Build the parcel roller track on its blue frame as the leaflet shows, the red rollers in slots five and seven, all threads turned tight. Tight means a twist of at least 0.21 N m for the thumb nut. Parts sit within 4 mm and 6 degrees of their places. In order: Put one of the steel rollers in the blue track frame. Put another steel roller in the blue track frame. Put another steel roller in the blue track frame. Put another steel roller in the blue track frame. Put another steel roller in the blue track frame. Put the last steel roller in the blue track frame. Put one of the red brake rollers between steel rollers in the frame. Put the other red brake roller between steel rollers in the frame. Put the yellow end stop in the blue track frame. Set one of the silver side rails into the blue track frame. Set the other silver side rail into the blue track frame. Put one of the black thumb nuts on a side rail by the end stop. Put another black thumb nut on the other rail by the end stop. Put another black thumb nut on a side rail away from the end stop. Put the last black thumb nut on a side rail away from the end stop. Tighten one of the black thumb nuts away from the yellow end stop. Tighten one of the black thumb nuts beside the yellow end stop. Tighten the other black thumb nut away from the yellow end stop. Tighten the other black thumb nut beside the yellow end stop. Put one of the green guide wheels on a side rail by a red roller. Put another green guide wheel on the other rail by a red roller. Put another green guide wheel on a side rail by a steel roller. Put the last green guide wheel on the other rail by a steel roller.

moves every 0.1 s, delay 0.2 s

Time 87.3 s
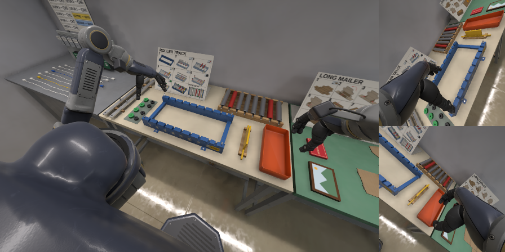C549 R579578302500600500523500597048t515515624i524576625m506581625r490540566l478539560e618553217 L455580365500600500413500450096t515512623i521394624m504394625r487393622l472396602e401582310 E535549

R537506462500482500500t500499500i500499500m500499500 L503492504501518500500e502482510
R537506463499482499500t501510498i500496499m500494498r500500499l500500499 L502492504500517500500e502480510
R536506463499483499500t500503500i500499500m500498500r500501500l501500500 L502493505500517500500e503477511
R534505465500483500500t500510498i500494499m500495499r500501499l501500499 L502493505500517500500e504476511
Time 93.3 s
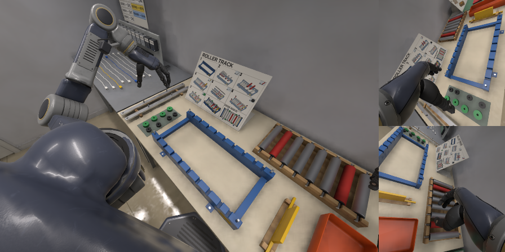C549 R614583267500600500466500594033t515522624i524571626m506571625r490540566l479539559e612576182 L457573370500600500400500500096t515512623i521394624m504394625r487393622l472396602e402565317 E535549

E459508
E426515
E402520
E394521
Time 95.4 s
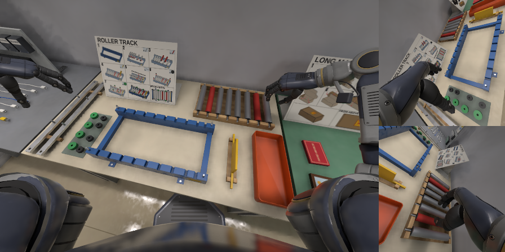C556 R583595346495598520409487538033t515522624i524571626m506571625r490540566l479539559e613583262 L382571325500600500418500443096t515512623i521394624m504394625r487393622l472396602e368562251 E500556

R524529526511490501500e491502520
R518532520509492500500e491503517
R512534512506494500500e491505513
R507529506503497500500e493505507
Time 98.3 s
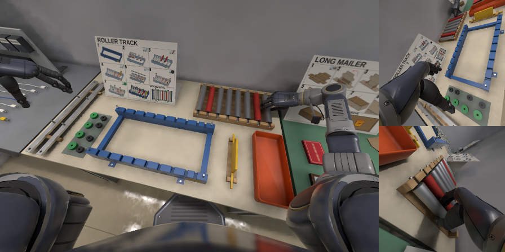C556 R597629363486591539403479514029t515525625i524569626m506568626r490540566l479539559e605590273 L382571325500600500418500443096t515512623i521394624m504394625r487393622l472396602e368562251 E500556

Rt504538484i497479492m499483492r500500497
Rt505543480i497477491m499481491l500500497
Ri497476491m499480491r500500497
Rr500500497l501501497
R500497499
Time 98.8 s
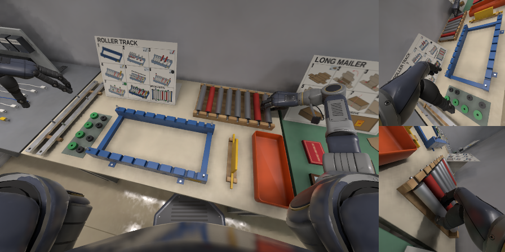C556 R597629363486591539403479514025t515527624i523567626m505566625r490540563l479539557e605590273 L382571325500600500418500443096t515512623i521394624m504394625r487393622l472396602e368562251 E500556

R500485499i497475491r500500497l501501498
R499470499l500500498
R496457497r500501497l500500498e508487498
R489451494500501500500e510487496
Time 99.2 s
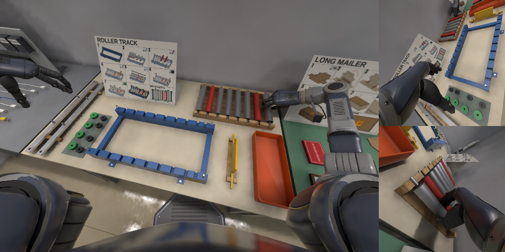C556 R597625363486591539403479514025t515527624i523567626m505566625r490540560l479540554e605590272 L382571325500600500418500443096t515512623i521394624m504394625r487393622l472396602e367562251 E500556

R474461490r500501498l500501498e506497490
R459476486500500499500e501508487
R451489483500501498500e498514487
R448496482499501498500r499501499l500501499e496516488
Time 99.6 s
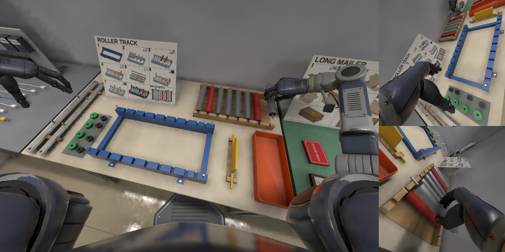C556 R589608360487591539403480515025t515527624i522567626m505566625r490541557l479541552e608586270 L382571325500600500418500443096t515512623i521394624m504394625r487393622l472396602e367562251 E500556

R447498482e495514492
R448498482500500499500
R448499482500501498500t504541480r500502499
R448499482500501498500
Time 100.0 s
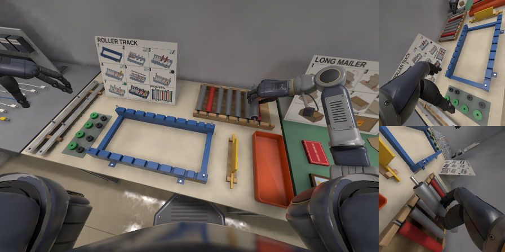C556 R566606353490592538403483516025t515527624i522567626m505566625r490541556l478542551e607593264 L382571325500600500418500443096t515512623i521394624m504394625r487393622l472396602e368562251 E500556

R448499482500500498500e494505505
R448499482499500498500e496501509
R448499481e494501514
R448499482500501499500e491500518
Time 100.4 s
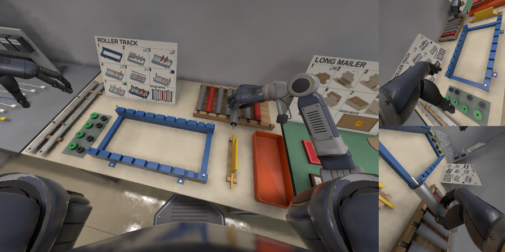C556 R543606346495592538402487517024t515527624i522567626m505566625r490543556l478542551e604597265 L382571325500600500418500443096t515512623i521394624m504394625r487393622l472396602e368562251 E500556

R448498483500501498500e489498523
R448498483e486496528
R448499483500501499500
R448499484500501499500
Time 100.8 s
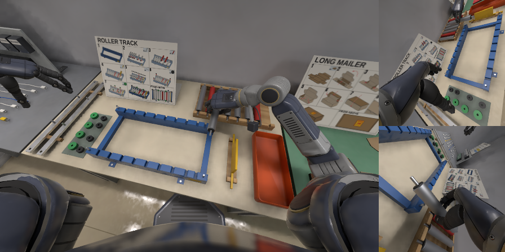C556 R520606338498593537402490518024t515527624i522567626m505566625r490543556l478542551e601596273 L383571325500600500418500443096t515512623i521394624m504394625r487393622l472396602e368562251 E500556

R448498486500500499500
R448499487500500499500
R447499487500501499500e461490536
R447499488500501499500t503541480e457488534
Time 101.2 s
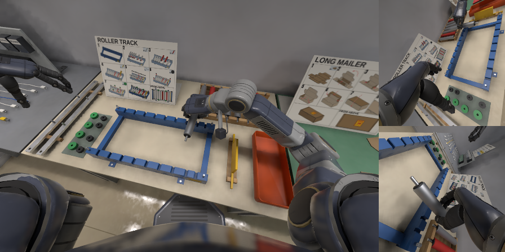C556 R496606332500593537402492519024t515527624i522567626m505566625r490543556l478542551e590594288 L383571325500600500418500443096t515512623i521394624m504394625r487393622l472396602e368562251 E500556

R447499490e454490529
R447499492500500500500e451490524
R447498493500500500500e450488520
R447498494500500500500e449488515
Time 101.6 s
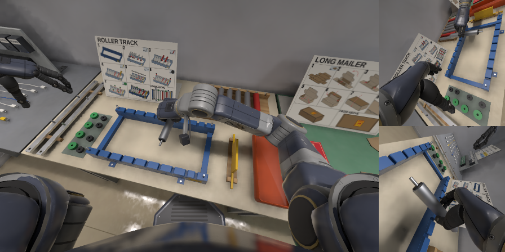C556 R473606328502593536402494520024t514527624i522567626m505567625r490543556l478542551e571589303 L383571325500600500418500443096t515512623i521394624m504394625r487393622l472396602e368562251 E500556

R447499496e449488510
R447499499e450488506
R447498500e450487502
R447498500e450486498
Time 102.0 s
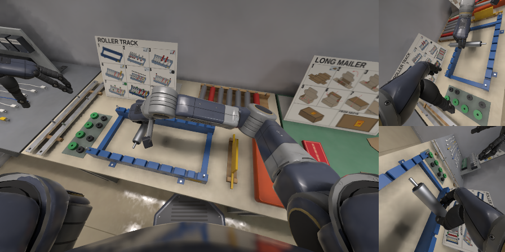C556 R448606326503593535402496520024t513527624i522567626m505567625r490543556l478542551e549584310 L383571325500600500418500443096t515512623i521394624m504394625r487393622l472396602e368562251 E500556

R447498500e451486494
R448499501e451488489
R452506501e456490486
R460515501
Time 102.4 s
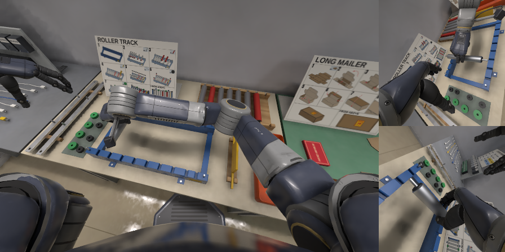C556 R424606326503593535402496520024t513527624i522567626m505567625r490543556l478542551e527578310 L383571325500600500418500443096t515512623i521394624m504394625r487393622l472396602e368562251 E500556

R477520501
R492520501
R500513501
hold
